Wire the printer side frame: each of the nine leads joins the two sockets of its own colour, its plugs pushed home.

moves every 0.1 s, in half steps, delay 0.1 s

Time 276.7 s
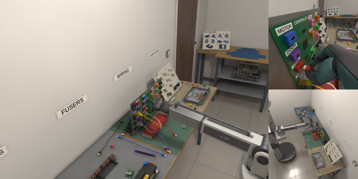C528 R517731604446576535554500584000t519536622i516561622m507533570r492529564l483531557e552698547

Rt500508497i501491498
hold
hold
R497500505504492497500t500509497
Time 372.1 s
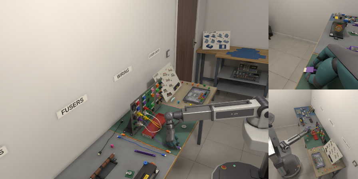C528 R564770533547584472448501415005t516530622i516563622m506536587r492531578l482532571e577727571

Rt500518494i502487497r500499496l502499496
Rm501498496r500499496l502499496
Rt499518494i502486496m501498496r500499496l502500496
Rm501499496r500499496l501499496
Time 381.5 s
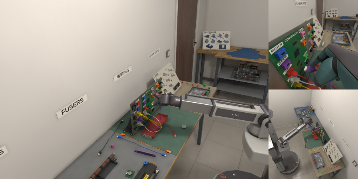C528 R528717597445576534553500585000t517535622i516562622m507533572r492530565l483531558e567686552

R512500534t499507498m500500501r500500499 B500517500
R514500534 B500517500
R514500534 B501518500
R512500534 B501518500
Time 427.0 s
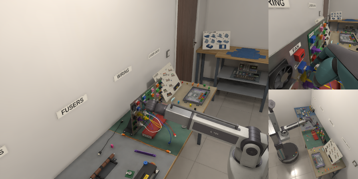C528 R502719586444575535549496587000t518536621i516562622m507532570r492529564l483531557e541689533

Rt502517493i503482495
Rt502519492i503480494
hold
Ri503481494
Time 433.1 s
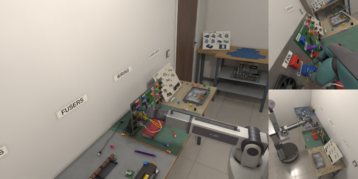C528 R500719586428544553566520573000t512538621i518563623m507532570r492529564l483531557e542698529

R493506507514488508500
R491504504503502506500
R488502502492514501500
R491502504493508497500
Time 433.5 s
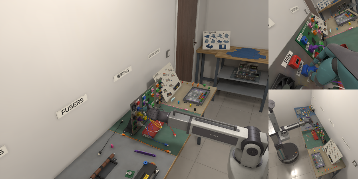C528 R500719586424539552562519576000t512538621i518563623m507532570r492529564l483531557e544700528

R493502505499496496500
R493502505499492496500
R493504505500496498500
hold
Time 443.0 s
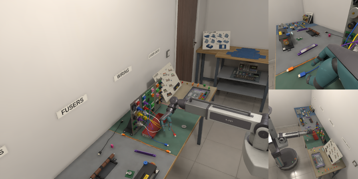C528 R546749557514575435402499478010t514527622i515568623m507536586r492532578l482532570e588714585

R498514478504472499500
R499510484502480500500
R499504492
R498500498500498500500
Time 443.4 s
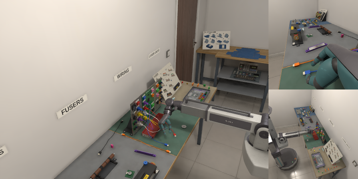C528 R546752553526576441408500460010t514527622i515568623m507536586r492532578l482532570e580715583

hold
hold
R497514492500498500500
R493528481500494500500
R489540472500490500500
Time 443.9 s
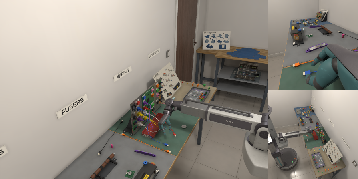C528 R546753552526576441409500459010t514527622i515568623m507536586r492532578l482532570e579716582

R486548468500490500500
R486550470500490500500
R490548477500492500500
R494542489
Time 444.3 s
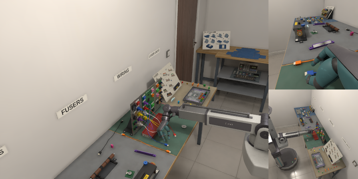C528 R543764545531576443412500452010t514527622i515568623m507536586r492532578l482532570e572727577

R498536498
R500526502
R500516502
R500508500
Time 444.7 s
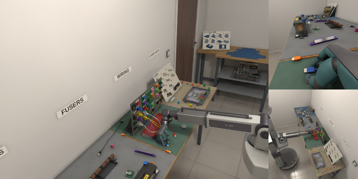C528 R543770544532576444413500451010t515527622i515568623m507536586r492532578l482532570e572731577

hold
Rt498498500
hold
Rt497498501
R501508496
R503510493500498500500t497499501i500497500
Rt498503500i500494499
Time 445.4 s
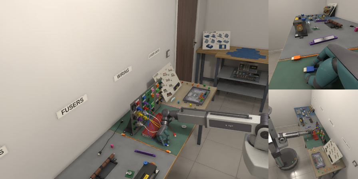C528 R543770544532577444413500451009t516528621i515568623m507536586r492532578l482532570e572731577

Ri501494499
hold
Rt498503501i500499500
R501510496
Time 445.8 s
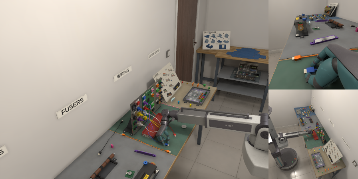C528 R543770544532577444413500450005t517529621i516564622m507536586r492532578l482532570e572731577

hold
Rt497504500i500498499
Ri500496499
Rt497504500i500499500
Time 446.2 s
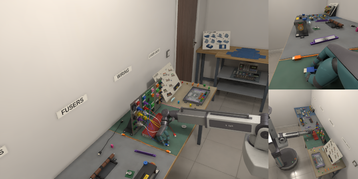C528 R543770544532576444413500450004t518530622i516563622m507536586r492532578l482532570e572731577

Rt497505500i499504501
Rt498505498i500502500r500499499
Rt498511496i501494499m500499496r500499496l501499497
Rt499516494i502488497m500498496l502499496
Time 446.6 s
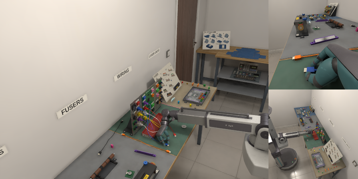C528 R543770544532576444413500450003t518532622i516563622m507536586r492531578l482532570e572731577

Rt499515495i501488497m500498496r500499496
Rt499515495i501488497m500498496r500499496l502500496
R502506498i502488497m500498496r500499496l501499496
R506498497m500499496r500499496l501499496
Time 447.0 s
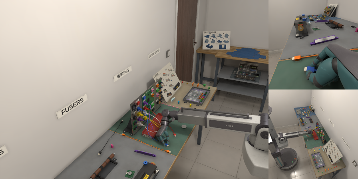C528 R543771543531577444413499450000t518535621i516562622m507533581r492530573l483531565e572732576

R511484496t499516495i502486496m500499496r500499496l501499496
R515466495t500513496i502488497m500499496r500499496l501500497
R516458497t500508498i501493498m500499496r500499496l501500497
R512466498t500506498i501494499m500500496r500499496l500501498
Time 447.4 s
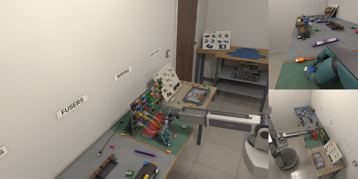C528 R546765542532577444413500450000t516536622i516562622m507532575r492529568l484530559e575726575

R508478501r500500497
R504490501l500501500
Rt501506498l500500501
R498500500
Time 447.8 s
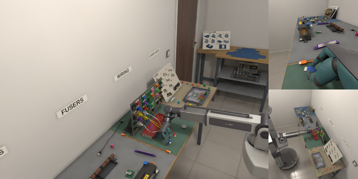C528 R547762542532577444413500450000t517535622i516562622m507532573r492529566l483531558e576724575

Rt501507498r499501498
hold
hold
R496490513500510500500t501509497i501493499r500500498
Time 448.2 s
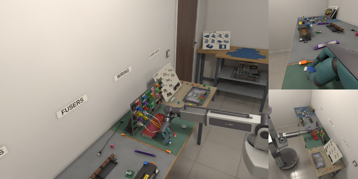C528 R547762542532577444413500450000t517535622i516562622m507532573r492529566l483531558e576724575

R492480524500520500500m500500498l501500500
R491474530500528500500t501511497i501491498r500500497
R490470532500534500500
R488468535500536500500m500500499l501500500
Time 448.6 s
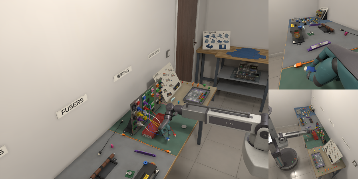C528 R545756548520577439405500468000t518535622i516562622m507532571r492529565l483531557e582719577

R488470535500538500500t500512496i501490498
R490470534500538500500t500511496i501492498m500500499
R492472532500536502500t500513495i501489497
R491474530500536502500t500515495i502487497
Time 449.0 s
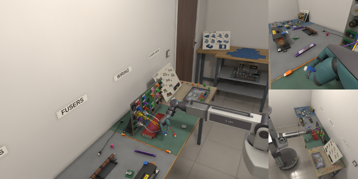C528 R542750554505576436400500493000t518536622i516562622m507532570r492529565l483531557e588715578

R491474528500538500500t501516494i503484496
R491474528500538500500t501517493i503482495
R492474526500538500500t501520491i503481494
R492476526500536500500t501521491i503480494
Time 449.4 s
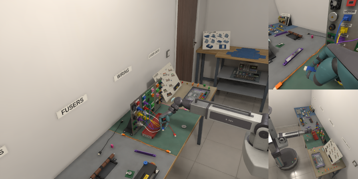C528 R540744561485576437403500524000t518536622i516562622m507532570r492529565l483531557e596709575

R492476524500536500500
R492478524500538500500
R492476524502538500500
R490476524502536500500
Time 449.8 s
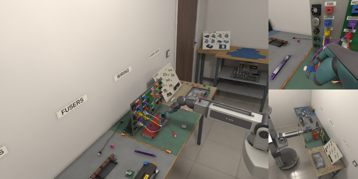C528 R538739566470576443412501547000t518536622i517561622m507532570r492529565l483531557e599706571

R490478522500536502500
R492478522500538502500
R492478522500538500500
R490478522500538500500
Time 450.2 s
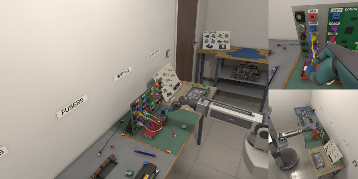C528 R535734571454576455430500572000t518536623i517561622m507532570r492529565l483531557e601700564

R490478524500538500500t502522490i502481494
R492476522500536500500
R490476522502536500500
R490478522502538500500
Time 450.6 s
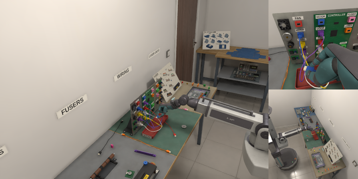C528 R533729576444576467450500586000t519536622i518561622m507532570r492529565l483531557e600697560

R490478522500538500500
R490476522500538500500
R488476524500538500500
R488476524500538500500
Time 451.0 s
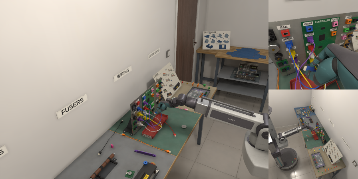C528 R531724582438577485476500597000t519536623i518561622m507532570r492529565l483531557e595693554

R486476525500538500500
R486476525500536500500
R487474527500536500500
R487472527500538500500t502519492i501485496
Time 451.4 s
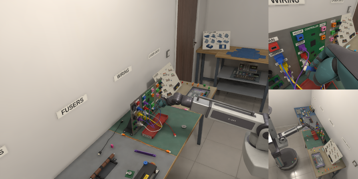C528 R529718587436576502503500600000t519536623i518561622m507532570r492529565l483531557e587688551

R485472527500538500500t502521491i501483495
R483472529500538500500t502522490i502482494
R483470531500536500500t500519492i502485496
R483468531500536500500t499517493i502487496
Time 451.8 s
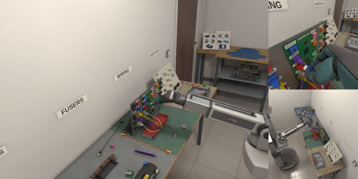C528 R526712594439576520531500595000t521537622i517562622m507532570r492529565l483531557e575683550

R480468534500536498500t498510496i500492498l500501500
R470478536500526498500
R462490535502516500500
R467498528502508500500l501500501
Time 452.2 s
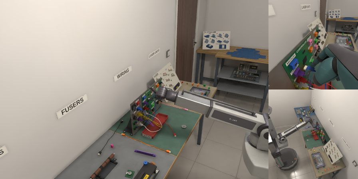C528 R519706602445577534552500585000t520536622i516562622m507532570r492529564l483531556e558676554

R477502518
R488502510
hold
hold
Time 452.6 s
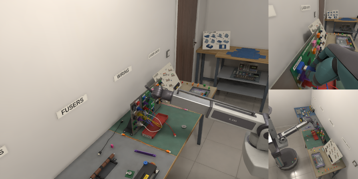C528 R516706605446577535553500585000t520536622i516562622m507532570r492529564l483531556e554676556

hold
hold
hold
R496502501506500497500
R490504502511498494500t498511496
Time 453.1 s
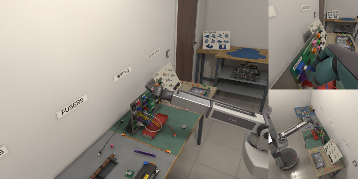C528 R516706605446577536553498585000t520536622i516562622m507532570r492529564l483531556e554677555

R490504502509498494500
R494502503
R497502505
R497500505
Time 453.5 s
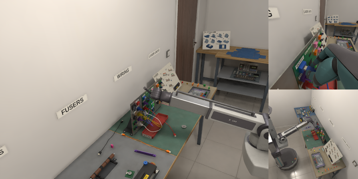C528 R515707605448576538553493585000t518536622i516562622m507532570r492529564l483531556e552679555

R494500503501500496500
R494500503501500494500
R497500505498496500500t500513495i502489497
R499502506497492507500t500515494i502487497
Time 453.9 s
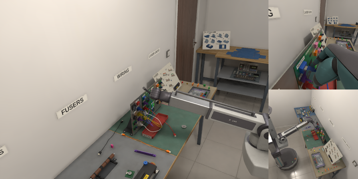C528 R514707606449577538552492585000t517536622i516563622m507532570r492529564l483531556e551678555

R501504504498498513500t501516494i503484496
R498504502499506516500t502518493i503482495
R496502501498510511500t501516494i502484496
R494500501500510500500t502518492i502482495
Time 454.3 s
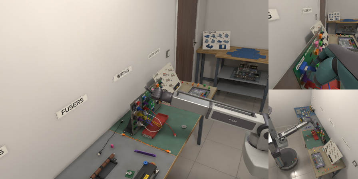C528 R514707606443573538554498584000t517537622i516562622m507532570r492529564l483531556e553679555

R494498503502502489500t502520491i503481494
R494498503503494483500t503521491i503480494
R496500503503494493500
R498502502501498504500
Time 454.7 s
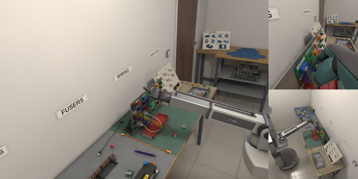C528 R514706606448576539553493585000t517537622i516563622m507532570r492529564l483531556e551679555

R499504504499500506500
R497502505498500502500
hold
hold
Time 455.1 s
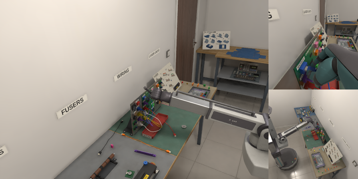C528 R514707606446575539553494585000t517537622i516563622m507532570r492529564l483531556e552679555

R496500501494514503500
R496498499491528506500
R495500497499526508500
R496504499508514509500
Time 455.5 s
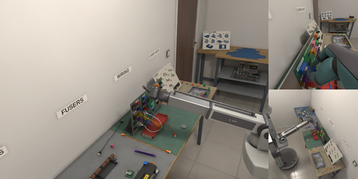C528 R514706605449574544564499576000t517537622i516562622m507532570r492529564l483531556e547678554

R498504502503498508500
R499500506494488503500
R497496507487494496500
R495496505484502493500
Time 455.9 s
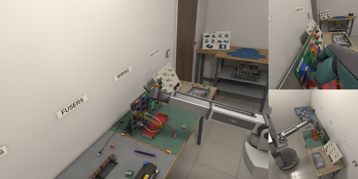C528 R514706605446574541562502578000t517537622i516562622m507532570r492529564l483531556e549677555

R492498503495508493500
R494502501508508497500
R494504501508502501500
R496502503503494506500
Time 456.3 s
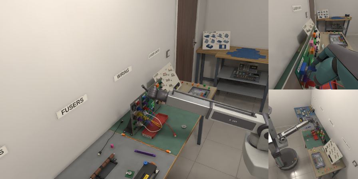C528 R513706605450575544566500575000t517537622i516563622m507532570r492529564l483531556e546677555

Rt504520491i503481494
hold
Ri503479494
hold
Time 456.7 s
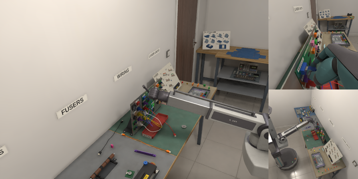C528 R513706605447574543564501577000t517538622i516563622m507532570r492529564l483531556e547677555

R496502503502500502500
R498504502508498511500t504520491i503481494
R498506500513496518500
R498506500518498521500
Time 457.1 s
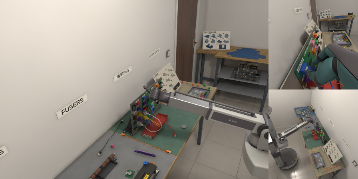C528 R514706605443569545563501577000t517538622i516563622m507532570r492529564l483531556e549679554

R498506500518500519500i504479494
R498506500516500520500
R498504502516500520500
R498502502515500518500
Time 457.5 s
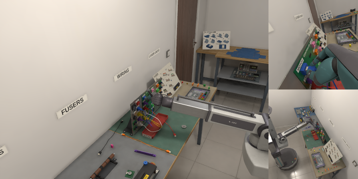C528 R514707605435554553563501578000t518538622i518563623m507532570r492529564l483531556e554686550

R496504501515500516500
R494504501514504512500
R494504501512506510500
R494502503505498505500
